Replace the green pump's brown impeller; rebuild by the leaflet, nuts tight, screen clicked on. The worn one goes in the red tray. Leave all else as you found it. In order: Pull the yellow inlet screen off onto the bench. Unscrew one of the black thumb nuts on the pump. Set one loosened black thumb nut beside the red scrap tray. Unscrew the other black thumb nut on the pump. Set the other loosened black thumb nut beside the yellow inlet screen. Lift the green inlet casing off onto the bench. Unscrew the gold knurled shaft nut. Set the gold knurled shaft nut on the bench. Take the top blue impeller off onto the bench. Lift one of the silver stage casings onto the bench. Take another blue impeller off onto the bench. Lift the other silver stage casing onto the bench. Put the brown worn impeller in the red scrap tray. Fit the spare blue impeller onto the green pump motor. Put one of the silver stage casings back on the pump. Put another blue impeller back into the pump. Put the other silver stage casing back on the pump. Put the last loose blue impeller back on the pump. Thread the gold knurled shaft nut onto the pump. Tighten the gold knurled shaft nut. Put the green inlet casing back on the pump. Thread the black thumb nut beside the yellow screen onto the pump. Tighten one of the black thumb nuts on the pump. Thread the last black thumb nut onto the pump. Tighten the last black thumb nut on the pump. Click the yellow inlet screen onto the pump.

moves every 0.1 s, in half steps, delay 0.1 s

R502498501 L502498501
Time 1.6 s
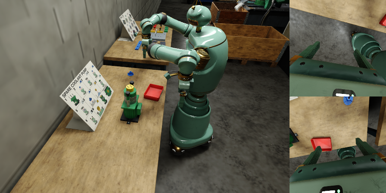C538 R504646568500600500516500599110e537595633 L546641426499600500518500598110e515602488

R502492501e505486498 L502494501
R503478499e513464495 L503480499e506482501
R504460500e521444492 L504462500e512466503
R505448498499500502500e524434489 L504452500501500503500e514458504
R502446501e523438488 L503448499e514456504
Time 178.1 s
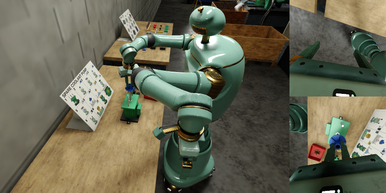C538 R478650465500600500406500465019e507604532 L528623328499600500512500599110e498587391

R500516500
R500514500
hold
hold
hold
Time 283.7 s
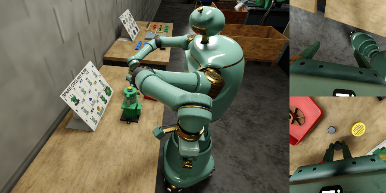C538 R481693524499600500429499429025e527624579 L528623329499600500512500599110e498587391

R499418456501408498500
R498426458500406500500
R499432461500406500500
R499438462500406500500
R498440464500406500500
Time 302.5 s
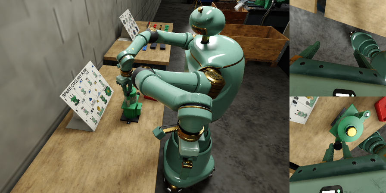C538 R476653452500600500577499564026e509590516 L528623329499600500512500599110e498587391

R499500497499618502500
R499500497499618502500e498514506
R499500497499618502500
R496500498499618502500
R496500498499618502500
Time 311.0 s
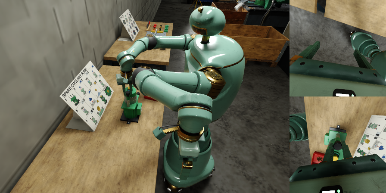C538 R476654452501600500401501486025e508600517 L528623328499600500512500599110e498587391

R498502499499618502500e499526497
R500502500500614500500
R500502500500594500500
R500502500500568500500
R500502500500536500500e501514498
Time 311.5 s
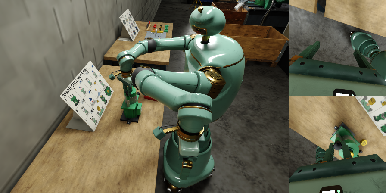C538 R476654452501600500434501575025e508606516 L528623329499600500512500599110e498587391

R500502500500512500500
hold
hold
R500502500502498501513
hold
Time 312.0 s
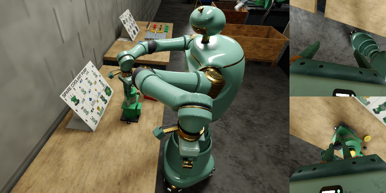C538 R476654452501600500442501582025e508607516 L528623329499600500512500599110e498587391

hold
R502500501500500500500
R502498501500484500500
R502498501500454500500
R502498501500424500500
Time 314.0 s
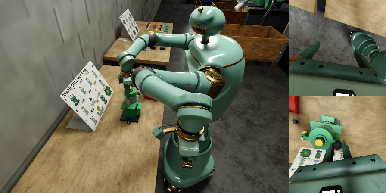C538 R476654452500600500522500402025e508596517 L528623329499600500512500599110e498587391

R500500500500522500500
R500500500500560500500
R500500500500592500500
R501500498500610500500
R501500498500618500500e498520499
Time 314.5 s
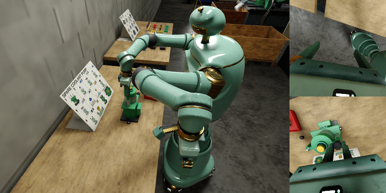C538 R476654452500600500472500404025e508597517 L528623329499600500512500599110e498587391

R501500498500620500500
R501500498498620499500
R501500498498620499500
R499500497500614500500
R499500497499604502500
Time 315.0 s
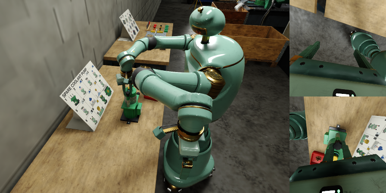C538 R476654452500600501402500483025e508601517 L528623329499600500512500599110e498587391

R499500497497594501500
R499500497499582502500
R499500497499574502500
R497500497499568502500e502520496
R499500497497562501500
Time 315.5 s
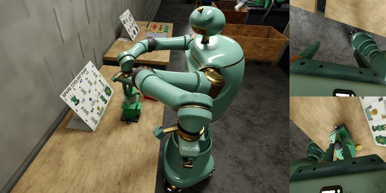C538 R476654452500600501417500556025e507604517 L528623329499600500512500599110e498587391

R499498497497558501500
R498500499500544500500
R500500500500522500500
hold
hold
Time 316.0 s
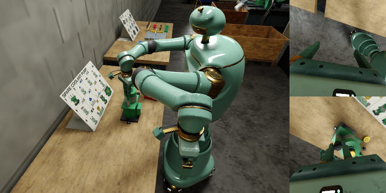C538 R476654452500600500440500580026e508607516 L528623328499600500512500599110e498587391

R500498500
R500498500500504500516
hold
hold
hold
hold
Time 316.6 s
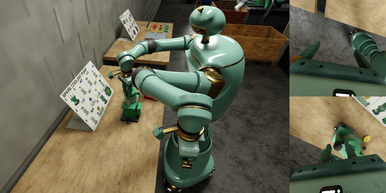C538 R476654452500600500442500581042e508607516 L527623328499600500512500599110e498587391

hold
R503486499
R502474501
R501462503
R501460507
R506470527500494500500
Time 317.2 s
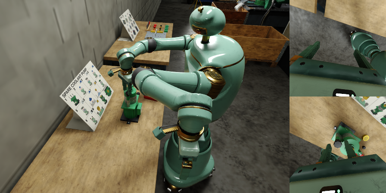C538 R476649452500600500442500581042e508604516 L528623328499600500512500599110e498587391

R512486549500486500500
R517494577500474500500
R520498600501462498500
R523502614501450498500
R526508618501442498500
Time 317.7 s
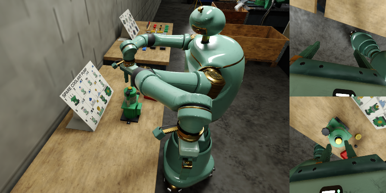C538 R479645468500600500428500569042e507602534 L527623328499600501512500599110e498587391

R525528611501438498500
R522552601501434498500
R519576584503432499500
R516594570503432499500
R513602562501432498500
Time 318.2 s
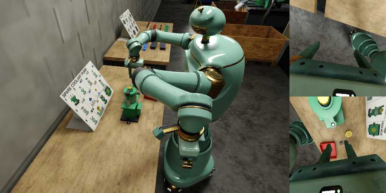C538 R485656496500600500401500517042e514606562 L528623329499600501512500599110e498587391

R514602560500434500500
R514602560502440501500
R512600559502446501500
R512592553500454500500
R511578546500466500500
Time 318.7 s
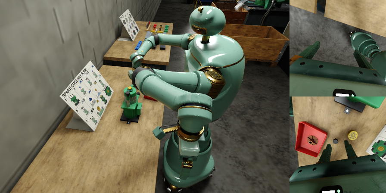C538 R488684512500600500409500458042e523617575 L528623329499600500512500599110e498587391

R506556531499480502500
R504534517499490502500
R501516507502496501500
hold
R500498500500500500500
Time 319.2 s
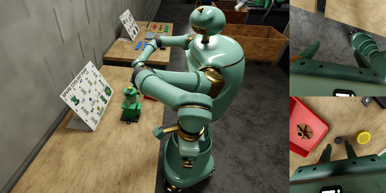C538 R490698519500600500419500442042e527623578 L528623329499600500512500599110e498587391

hold
hold
hold
R500508500
R502518501
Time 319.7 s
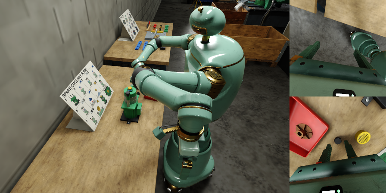C538 R490698519500600500419500442042e527623578 L528623329499600500512500599110e498587391

R503530499
R501538498
R500534500
R502524501
R500510500
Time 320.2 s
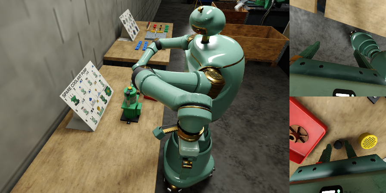C538 R490707519500600500419500442042e527627577 L527623329499600500512500599110e498587391

hold
hold
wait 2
R502500501500500500460
R500500500500500500460
R500500500500500500467
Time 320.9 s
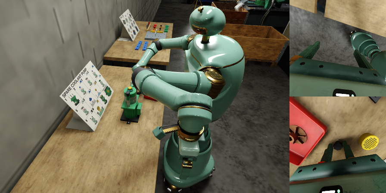C538 R490707519500600500419500442026e527628576 L528623329499600500512500599110e498587391

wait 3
R502492501
R502480501
R501460498500494500500
R499440497500482500500
R499428493500458500500
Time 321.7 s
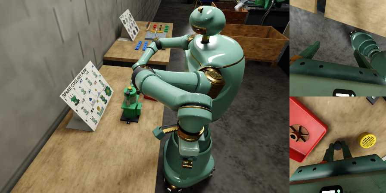C538 R490703519500600500420500440025e527626577 L528623329499600500512500599110e498587391

R498426484500428500500
R496430479501408498500
R495438476501402498500
R496444474500400500500
R495448476500400500500
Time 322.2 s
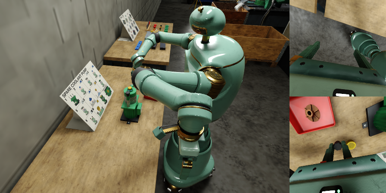C538 R489684515500600500475500403025e523612576 L528623328499600500512500599110e498587391

R496452479500400500500
R496454479500400500500
R498454480500400500500
R495454481500400500500
R495456481500402500500
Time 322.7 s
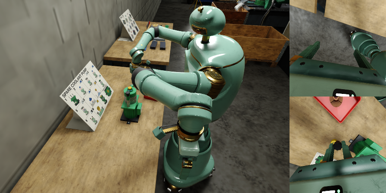C538 R487671509500600500565500424025e520599572 L527623329499600500512500599110e498587391

R497456481500402500500
R497456481500400500500
R495456481500400500500
R496456479500400500500
R496456479500400500500
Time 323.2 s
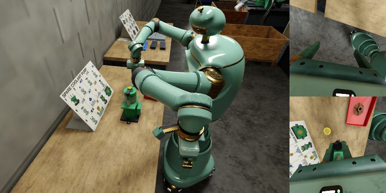C538 R486659504500600500600500507025e519589567 L528623329499600500512500599110e498587391

R495456476502402501500
R495460470502402501500
R492464462500400500500
R491468455500402500500
R489476445500402500500
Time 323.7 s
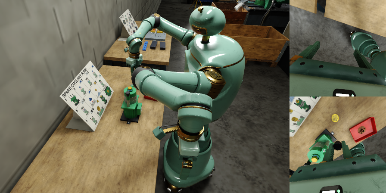C538 R484648496500600500552500585025e518580559 L528623329499600500512500599110e498587391

R486484435500402500500
R486492440500418500500
R492498453499442502500
R495500472499468502500
R498498488499488502500
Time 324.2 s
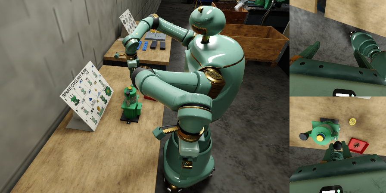C538 R481645481500600500477500597025e514578545 L527623328499600500512500599110e498587391

hold
R502500501500500500500
hold
hold
hold
R500510500
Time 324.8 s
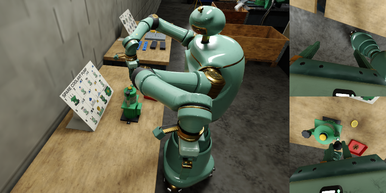C538 R481645479500600500471500596025e513578543 L527623328499600500512500599110e498587391

R500524500
R501532503
R501532503
R500526500
R501516498
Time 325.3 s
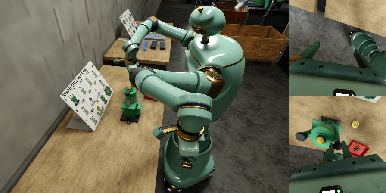C538 R481651480500600500471500596025e512581543 L527623328499600500512500599110e498587391

hold
R500502500
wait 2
R500502500500522500500
R500502500500550500500
R500502500499578502500
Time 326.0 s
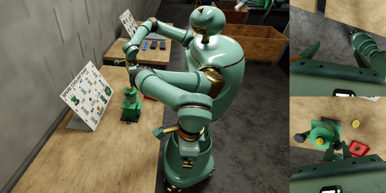C538 R481653479500600500478500597025e512582543 L528623329499600500512500599110e498587391

R500502500499600502500
R500502500500612500500
R500502500500614500500
R500502500499612502500
R500502500498612499500
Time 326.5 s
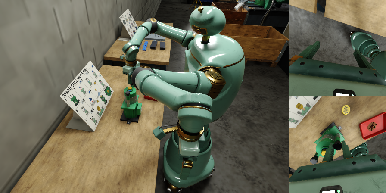C538 R481653480500600500563499578025e511584544 L528623329499600500512500599110e498587391

R500502500498614499500
R500502500499614502500
R500502500500614500500
R500502500500612500500
R500502500499612502500
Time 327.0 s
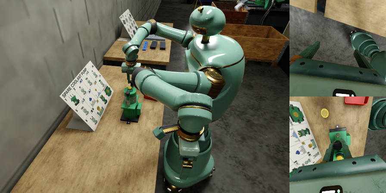C538 R481653480501600500599499483025e511586544 L528623328499600500512500599110e498587391

R500502500499614502500
R500502500500614500500
R500502500499614502500
R500502500499612502500
R500502500500612500500
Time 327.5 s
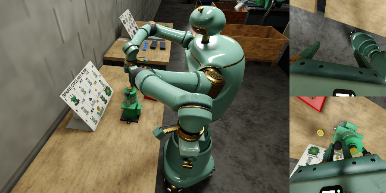C538 R481653480500600500533500406025e510589545 L528623328499600500512500599110e498587391

R500502500500614500500
R500502500500614500500e496528505
R499502502500614500500
R499502502498614499500
R499502502499614502500
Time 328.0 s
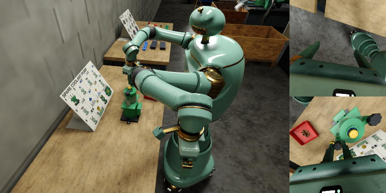C538 R481653479500600500434500425025e509594546 L528623328499600500512500599110e498587391

R499502502500612500500
R499500502498612499500
R499498502499614502500
R499496502499614502500
R499494502499610502500
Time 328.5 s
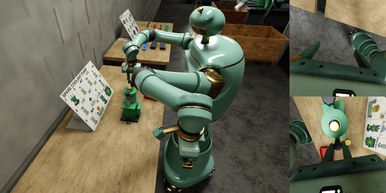C538 R481653479500600500402500521025e509600546 L528623328499600500512500599110e498587391

R502492501499588502500
R502492501499562502500e498548495
R502492501500534500500e499548493
Re501520498
hold
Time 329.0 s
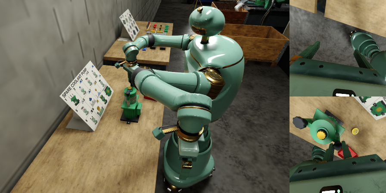C538 R481653479500600501439500579025e508609545 L527623328499600500512500599110e498587391

hold
R502492501500500500513
hold
hold
hold
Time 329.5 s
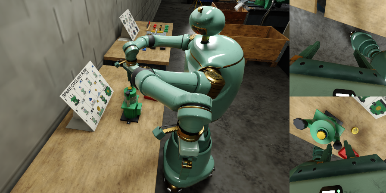C538 R481652479500600501440499580038e509609545 L527623329499600500512500599110e498587391

R500500500498494499500
R500500500498464499500
R502500501500428500500
R502500501502402501500
R502500501500388500500
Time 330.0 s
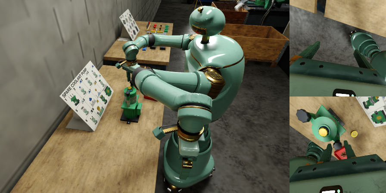C538 R481652479500600500420500561038e509607546 L527623329499600500512500599110e498587391

R500498500500384500500
R500498500500384500500
R502498501500382500500
R502500501500382500500
R500500500500382500500
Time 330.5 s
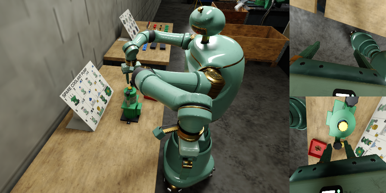C538 R481652480500600500410500457038e509600546 L528623328499600500512500599110e498587391

R500500500500382500500
R500498500500382500500
R503498499500382500500
R503500499500382500500
R502500501500382500500
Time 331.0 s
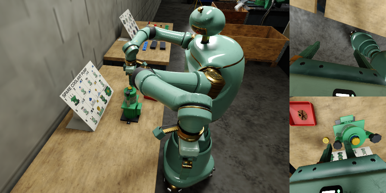C538 R481653480500600500488500401038e510593546 L527623328499600500512500599110e498587391

R500498500500382500500
R500498500500382500500e502494501
R502500501500382500500
R501500503500382500500
R500500500500382500500
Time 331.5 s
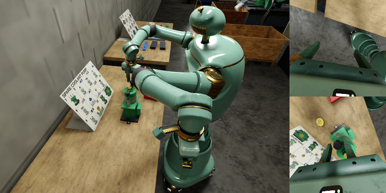C538 R481653479500600500590500456038e510590545 L528623328499600500512500599110e498587391

R501498498500382500500
R500500500500382500500
R502500501500384500500
R502498501500384500500
R500498500500382500500
